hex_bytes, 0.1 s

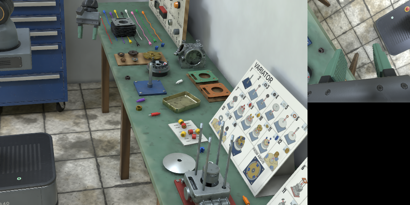R -241 758 1845, -5 91 -41, -100 -1 10, 50. Base. Camera 946, 3 50 87, 100 -6 0

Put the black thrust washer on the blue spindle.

6F675A80089B8826D0782800800800
